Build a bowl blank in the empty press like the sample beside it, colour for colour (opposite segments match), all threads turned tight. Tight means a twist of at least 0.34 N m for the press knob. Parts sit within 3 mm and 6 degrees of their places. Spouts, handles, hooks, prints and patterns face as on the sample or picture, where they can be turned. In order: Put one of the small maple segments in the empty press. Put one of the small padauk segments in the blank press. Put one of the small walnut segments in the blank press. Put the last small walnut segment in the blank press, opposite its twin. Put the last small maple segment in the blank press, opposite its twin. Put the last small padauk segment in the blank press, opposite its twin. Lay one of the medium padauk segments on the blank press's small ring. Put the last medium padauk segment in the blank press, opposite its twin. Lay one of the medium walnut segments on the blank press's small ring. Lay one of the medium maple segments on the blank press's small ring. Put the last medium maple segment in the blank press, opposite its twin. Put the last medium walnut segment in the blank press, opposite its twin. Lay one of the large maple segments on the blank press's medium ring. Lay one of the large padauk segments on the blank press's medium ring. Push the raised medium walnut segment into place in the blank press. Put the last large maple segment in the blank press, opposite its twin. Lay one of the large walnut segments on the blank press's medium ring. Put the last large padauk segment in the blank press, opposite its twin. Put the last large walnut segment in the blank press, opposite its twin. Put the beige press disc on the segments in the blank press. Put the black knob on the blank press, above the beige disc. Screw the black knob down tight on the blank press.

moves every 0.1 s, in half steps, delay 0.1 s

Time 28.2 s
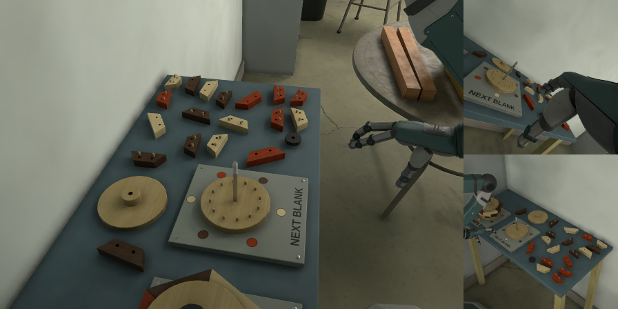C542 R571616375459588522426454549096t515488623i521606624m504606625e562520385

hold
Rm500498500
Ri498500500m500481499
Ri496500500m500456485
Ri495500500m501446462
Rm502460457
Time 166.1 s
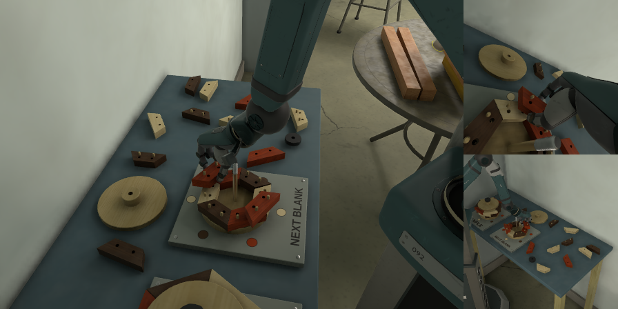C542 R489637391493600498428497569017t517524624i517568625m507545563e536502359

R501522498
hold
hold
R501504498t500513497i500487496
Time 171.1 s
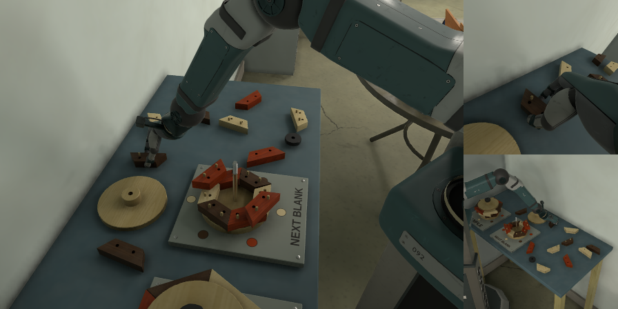C542 R444652421457587477476514596020t515522624i515569625m506544570e519535371

R500488500m500500497
R506472499t502526493i504475492m500500497
R522448495500502500500m500500497
R542430489m500500497
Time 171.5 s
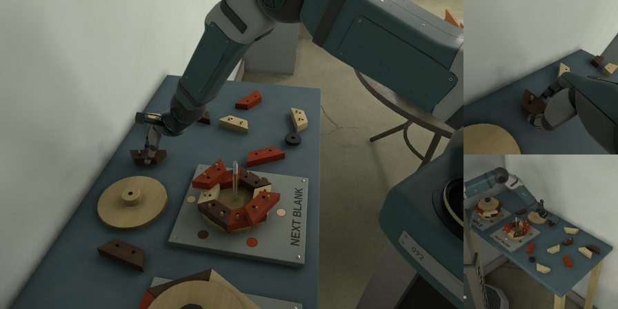C542 R445648420457587477476514596018t515523624i514569625m506544566e520533371

R570426483501504498500
R594436475501506498500
R610448468501508498500i505474491m500501499
R615460464499508497500
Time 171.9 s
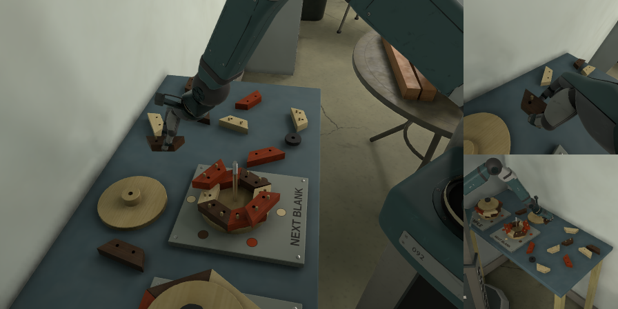C542 R461634417457588479479513597018t514524624i514569625m506544563e528516368

R616472460499508497500
R616482455499506497500
R615490453502506497500
R611496452501508498500
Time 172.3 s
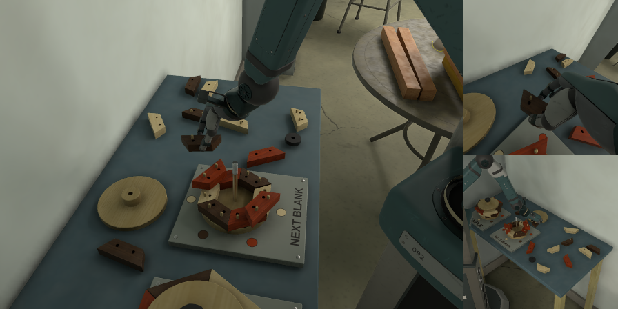C542 R485629408457588482485512598018t513524624i517569626m506545563e540502363

R594502456499508497500t505524493
R574508462499506497500
R548510476
R527512487t505525493
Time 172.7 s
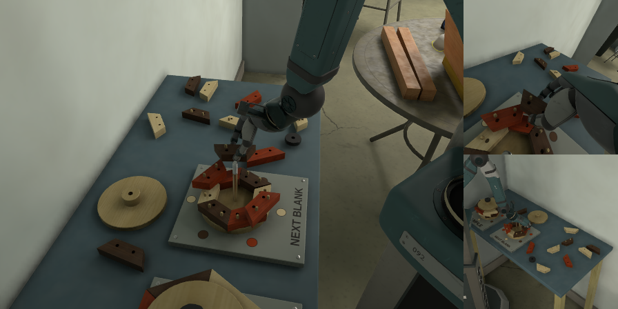C542 R503629399456589485490512599018t514524624i518569626m506545563e547496361

R512508493
hold
hold
hold
R504504500499508509500t505525492
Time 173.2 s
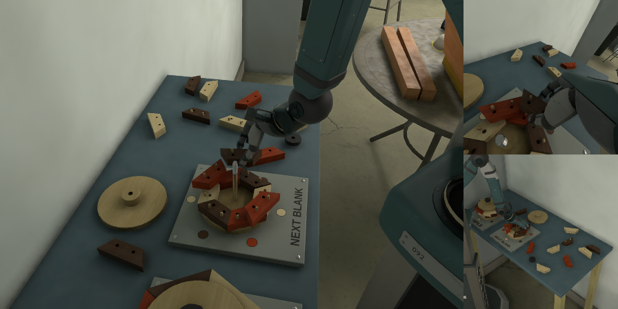C542 R505631398457589485490512599018t515524624i518569626m506545563e547496362

R507508497499516516500
R505512496500512514500
R502514497
R500516493
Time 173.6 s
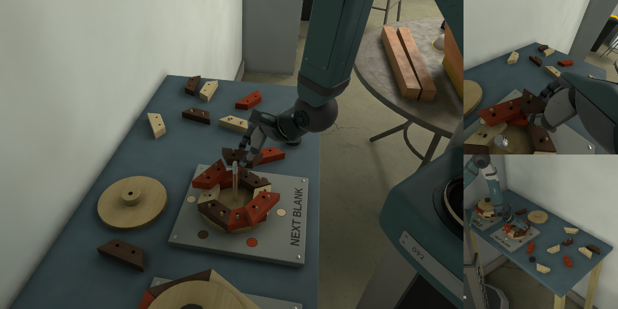C542 R506632398449585488497511599018t516524624i518569626m506545563e545499364

R498516492
R500514493
R499512497
R501512498t505524493
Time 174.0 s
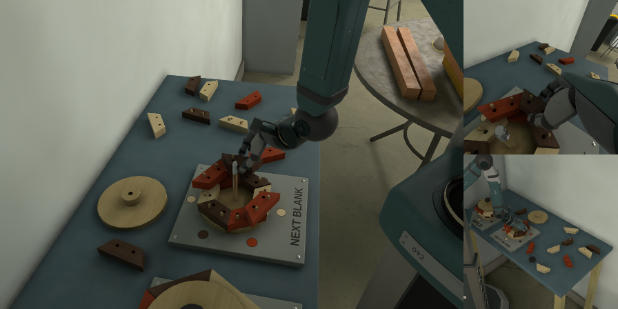C542 R506635397449585488497511599018t516524624i518570626m506545563e543502366

R500514500
R500516500502500501500
R499518497
R499516497502500501500
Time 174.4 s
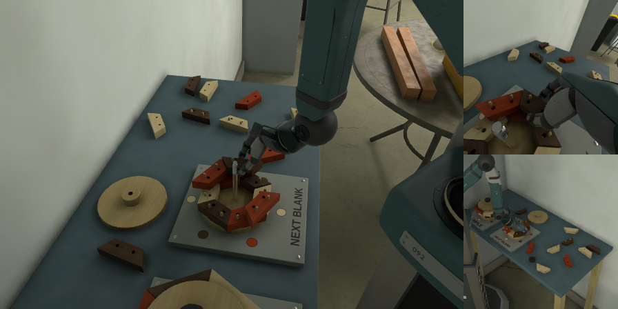C542 R506637396448585489496511599018t518524624i518569625m506545563e542504368

hold
hold
R501506498t500518495i501480494
R501502498t500506499i500493499
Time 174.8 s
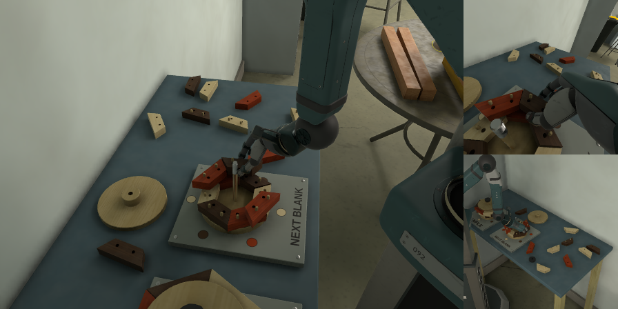C542 R506638396447584490496510599017t520525624i518569625m506545563e541505369

Rt500499500i500501500
R501498498t500497500i500503500
R501486498t500495500i500504500
R500468500499498497500t496502500i498496499m500499511
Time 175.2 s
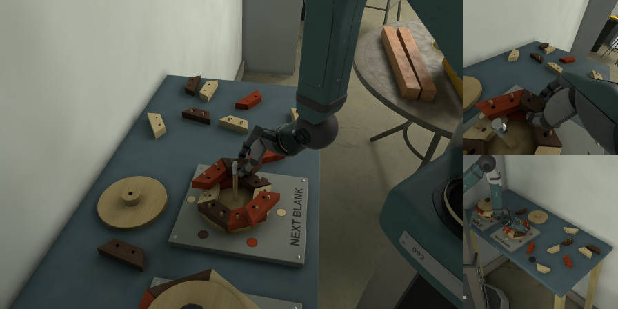C542 R506638396448585489496510599021t520523624i518573626m506545563e541505368

R499440497500494493500t497514498i499485497m500499509
R496420495500486486500t499524494i501476493m500500503
R492432490502466468500t501524493i503477493m500500497
R491460485500448452500t501517494i502485495
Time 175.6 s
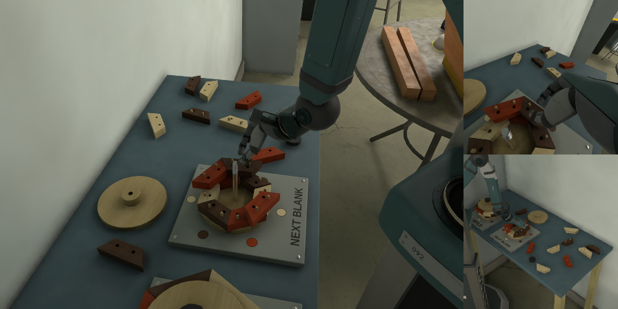C542 R505627396453587487492510599002t517535622i517559623m506544571e548494359

R488496485497446453500t498491505i498509505m500500505
R489522488496454465500t498491505m500500506
R494534491497472479500t499495503i499505503
R499528494498488492500t500501501i500499501
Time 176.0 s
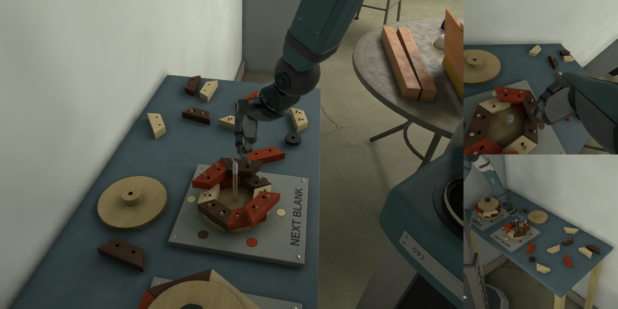C542 R505625393488596475462518591000t515536624i516559624m506543573e551490354

R499516497499496497500t500503500i500496500
Rt500507498i500494498
Rt501517494i502485494m500500497
R500500500t500503499i500497499m499500500
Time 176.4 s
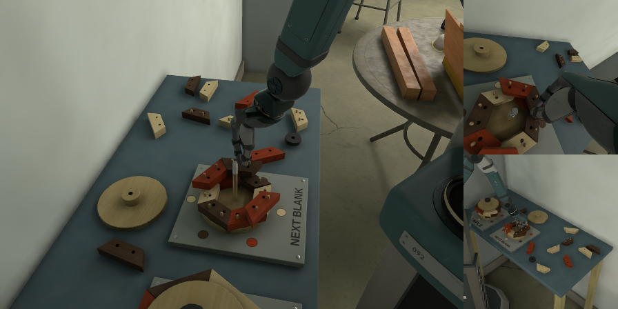C542 R505629392494596474458521588000t515538624i516556625m506543574e548492356

R500502500t500501500i500499500m500500497
R500512500t500498501i500502501m500500497
R500522500i500501500
R500526500t500503499i500497499m500500498
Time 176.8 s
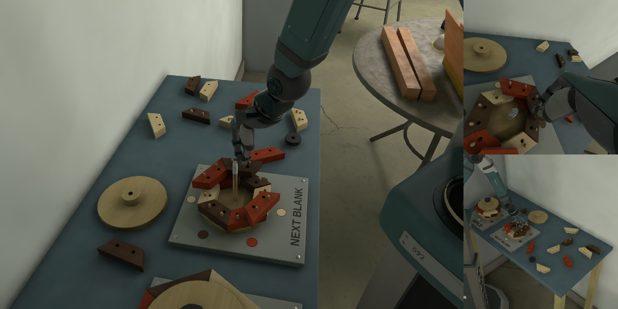C542 R505630392493596474458521588000t515541623i517554624m506544571e548493356

R500522500t500497501i499502501m500500502
R501520498
R499518497
R500518496i499505502m500500502
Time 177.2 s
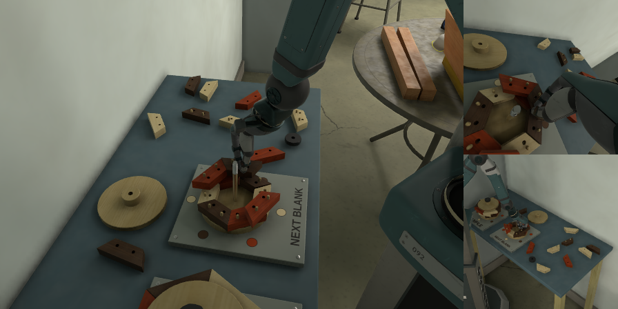C542 R505634392493596474458521588000t515538624i517552624m506544571e545495359

Ri498508503m500500502
Ri498511504m500500502
Ri498513505
Ri498514505
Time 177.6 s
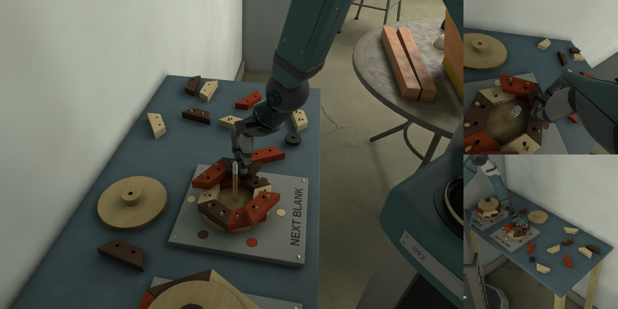C542 R505634392493596474458520588000t515536625i517549623m506544574e545496360

R503504495i497516504
R502494497i497517504
R501486498i497517504
R499478502i498515503
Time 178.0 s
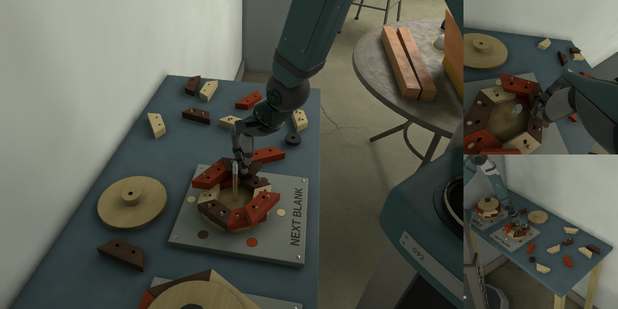C542 R505633391493596474458521588000t515537625i516553625m506544574e546495359

R501476503
R499472509501504503500i500498499
R501476539502518511500i501491498
R502482575506534520500i501491498
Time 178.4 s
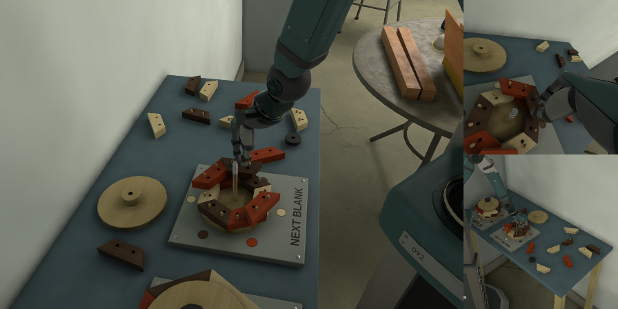C542 R505628392492596474459520589003t515537625i515566628m506544574e549492356

R503494604509544527500i501494499
R503502618510548533500
R504510624512548534500
R506514625511546535500
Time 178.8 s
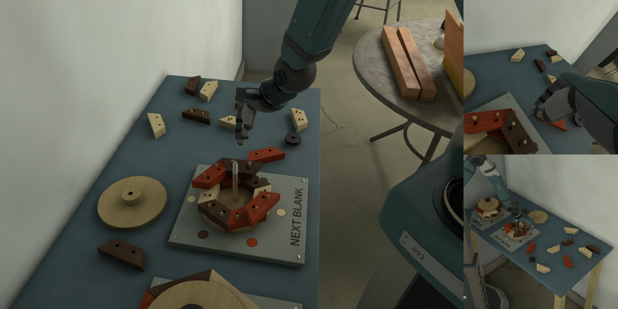C542 R504626412469594485483510598000t515537625i516557626m506544574e550495363

R506522625511542535500
R506530625512540536500t500495500i499505500
R506540617512536536500t500483500i499517500
R505548608512532534500t500478500i499522500
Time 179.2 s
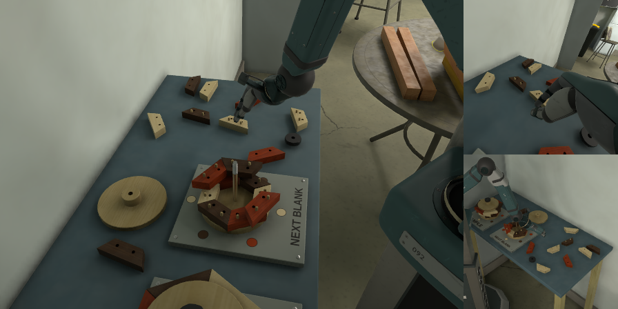C542 R503630438445583504512503599000t515536625i516558626m506544574e549507376

R506554587509524527500
R506554561509516520500i500508499
R505544534505510510500
R503532514504504505500
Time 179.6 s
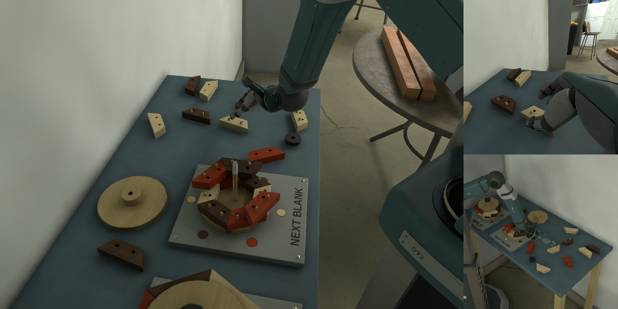C542 R503640456432571520529500596031t515515625i515579626m506544574e548524388

R504516505502502501500
R503506502
hold
R500500500500500500500
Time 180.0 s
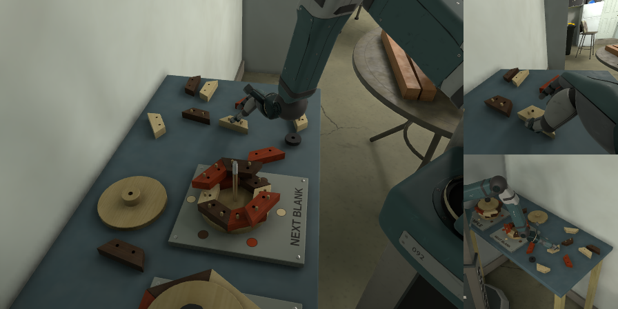C542 R504644459431569522530500595032t515514625i515579625m506544574e547528391

R500502500
R498512499
R498524499499498497500t500506500i500495500
R498530499
R500530500t500506500i500495500
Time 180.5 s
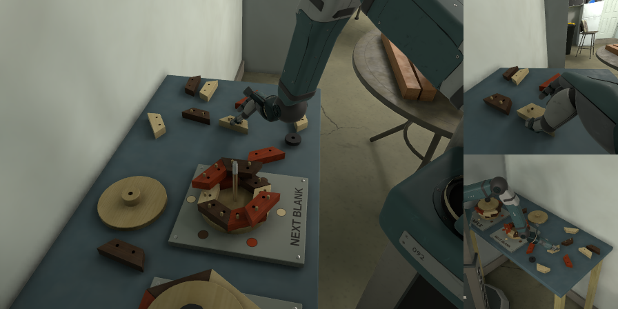C542 R504647458431569522530500595031t515515625i515578625m506544574e547530391

R500526500t500505500i500495500
R502520501t500504500
R500510500t500505500i500496500
R500504500t500500499i500495500
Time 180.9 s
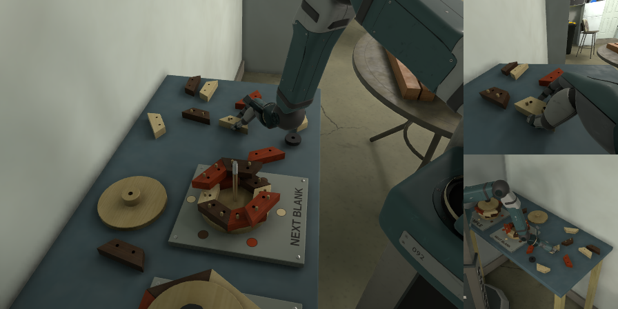C542 R503652459431570521530500596021t515522625i515572625m506544574e546535393

Rt500502499i500499500
R500502500499500497500t500503499i500498499m500500499
R500500500498496492500t500504500m500500498
R499498502496492483500m500500497
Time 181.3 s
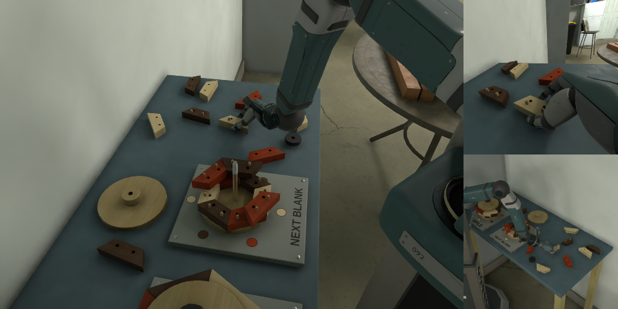C542 R503653459432570521529500596020t516523624i515571625m506544574e546535393

R496496502493482470500i500498500
R492494505492470457500
R491494506493460448500
R490494505497452446500
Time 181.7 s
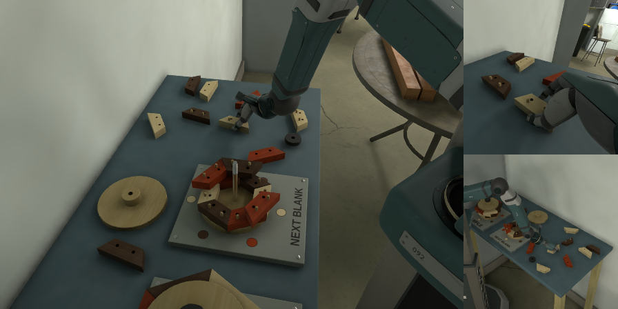C542 R503652459449586508513499599020t516523625i515572625m506544571e547531392

R491496504501446446500
R490498501506442449500
R491498499510440454500
R490498496515440458500
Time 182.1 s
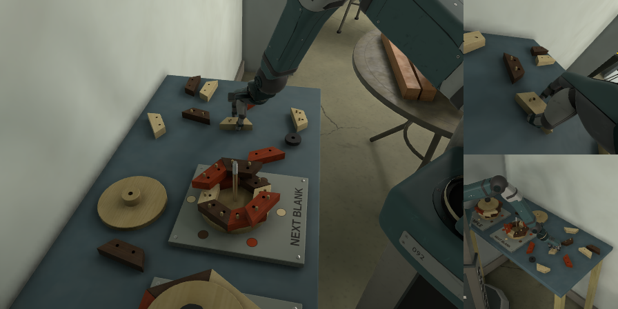C542 R503652459484599496474500596020t516523625i515572625m506544571e546529390

R490500496519440462500
R493500496521444466500
R496500495518458476500
R498500496512474484500t499502500m500500499
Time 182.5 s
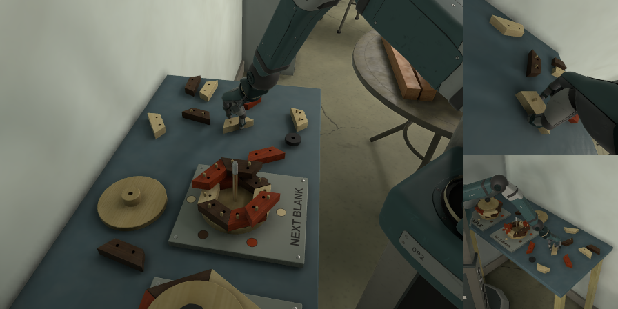C542 R503652459510599508437500578019t516523625i515572625m506544571e544529389

R498500499507488493500
hold
R498500499500500500500
hold
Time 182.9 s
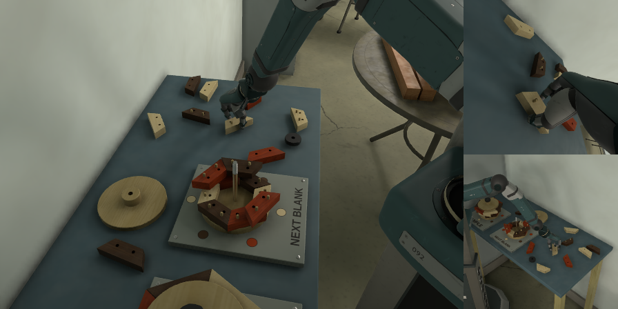C542 R502652459514598514431500572020t515523625i515571625m506544570e543529389

R500500500t500505498i501495499
Rt501513497i502487498m500500499
Rt502522494i503479494m500500498
Rt502526492i503475492m500500497
R500498500m500500497
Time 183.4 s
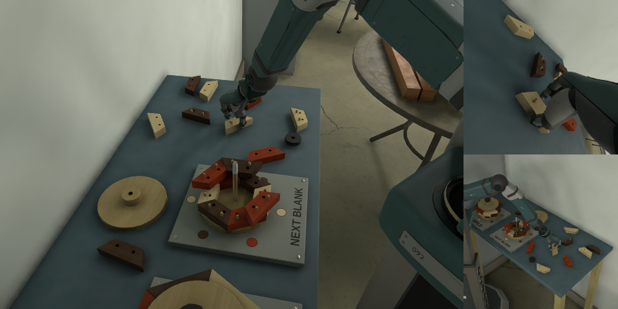C542 R502652459513598513431500572017t515524624i516570625m506544569e543529389

R500488500t503526492i503475492m500500497
R501472498m500500497
R503446495
R506422490m500501498
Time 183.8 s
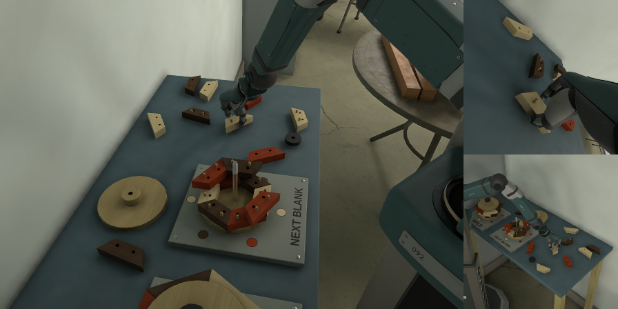C542 R502650459513598513431500572017t514525624i514569625m506544565e544527388

R514402478
R522396462
R533406445
R540424433
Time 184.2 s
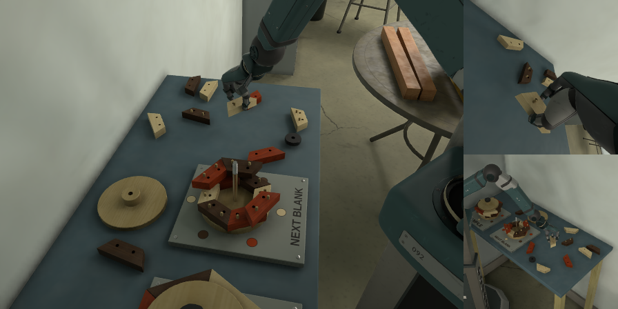C542 R504634455513598514431499572017t514525624i514569625m506545563e548511380

R541452431
R537478438
R526498455
R514506474
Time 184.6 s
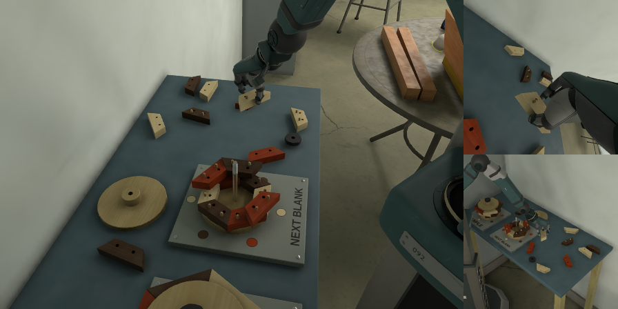C542 R513620440513598514431499572017t514525624i514569625m506545563e554498369

R506506490
R502504497498500499500
hold
hold
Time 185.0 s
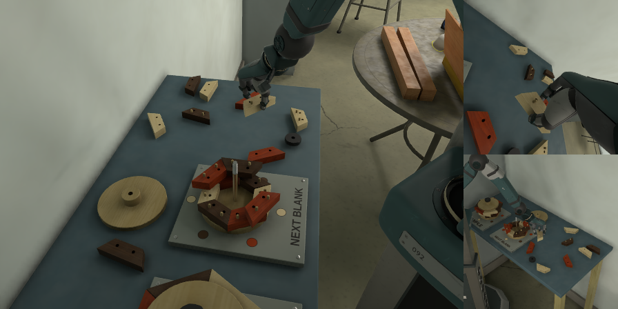C542 R515621437514598513431500572017t514525624i514569625m506545563e555497368

hold
Rt504527492 B497500505
B491500514
B483500526
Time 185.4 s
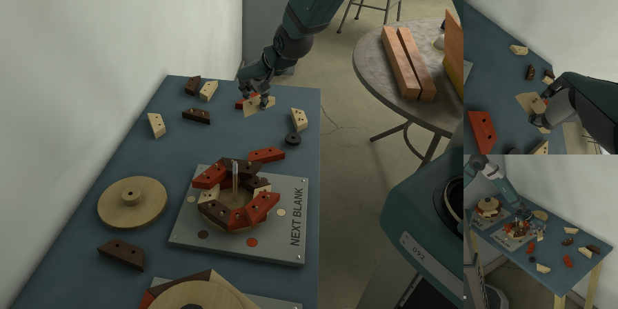C542 R514621437514598513430500572017t514525624i514569625m506545563e555497368

R502498501 B476499536
B470499546
B464498554
R500500500 B459498562
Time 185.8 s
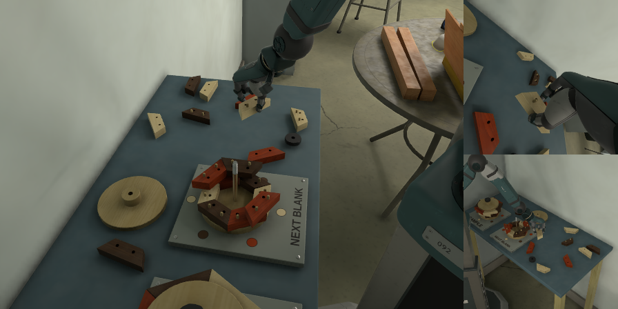C542 R511621434512598515423500564017t515525624i514569625m506545563e559497370

R500500500 B455497568
B451497574
B448496578
B446496581
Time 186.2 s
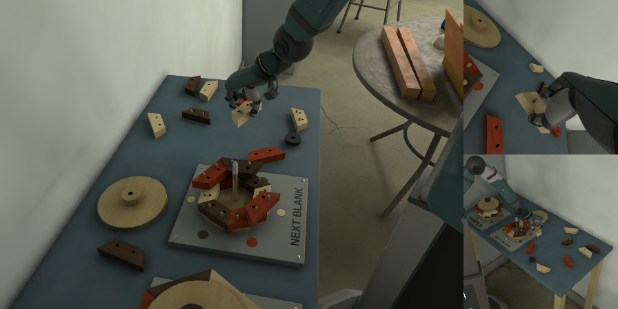C542 R507621427509598517412500547017t515525624i514569625m506545563e566497374

R500500500 B444496583
B444495583
B445495583
B446496579
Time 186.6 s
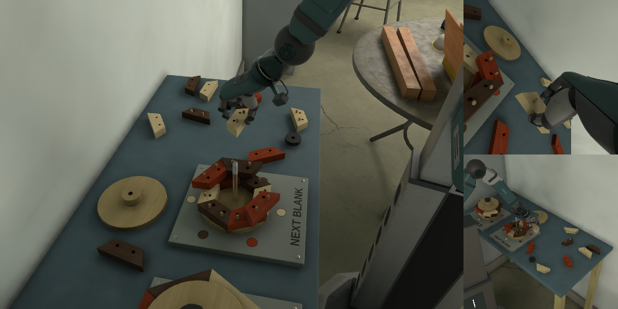C542 R503621418504598518403500523017t515525624i514569625m506545563e573497381

B449496574
B452496571
B456497565
B461497556
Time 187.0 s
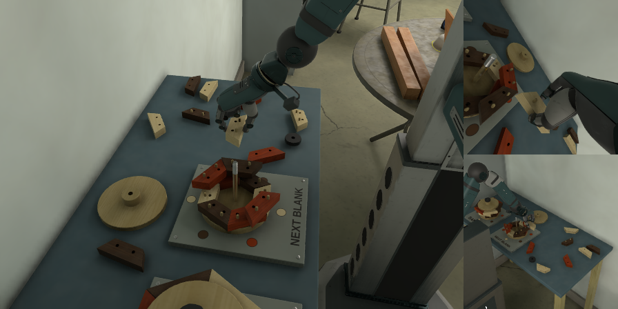C542 R502621410501598519400500504017t515525624i514569625m506545563e579497388

B466498550
B472498541
R500500500 B479499530
B486499521
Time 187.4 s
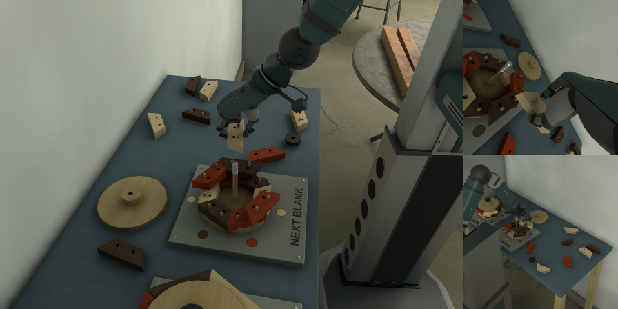C542 R502621404498598519401500488017t515525624i514569625m506545563e581497395

B493499511
R500500500 B493499501
R500500500 B483499488
B467500474
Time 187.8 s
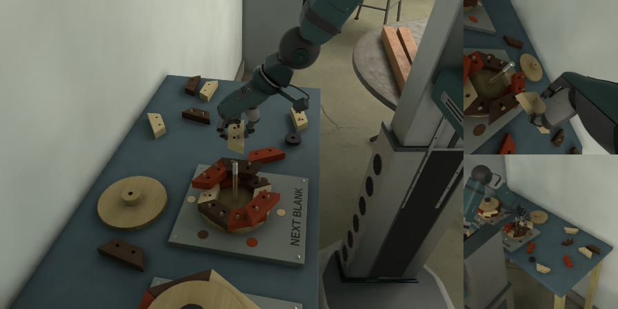C542 R502621405497598519401500486017t515525624i514569625m506545563e582497397

R499498509 B453501460
B446502453
B446502453
B453502458
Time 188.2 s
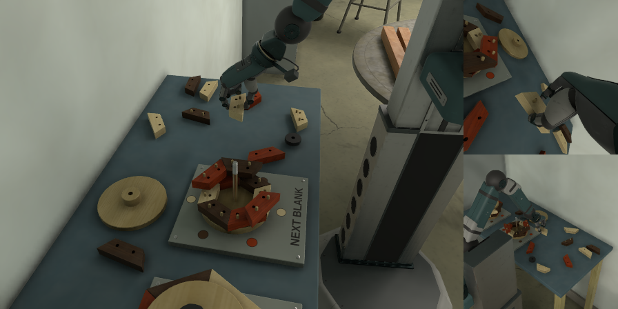C542 R504621439499598519400500496017t515525624i514569625m506545563e582497419

B465501469
B482500482
R502500494
R500500493
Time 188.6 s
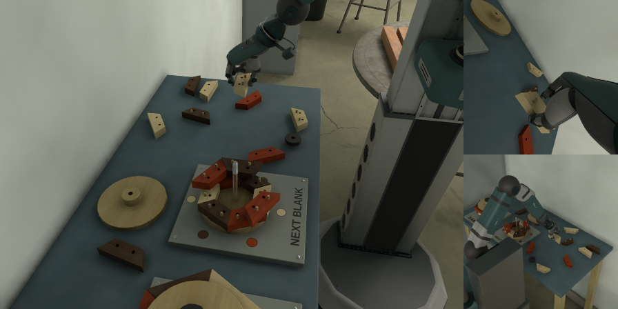C542 R507621462501598519400500504017t515525624i514569625m506545563e584497439

hold
hold
hold
hold
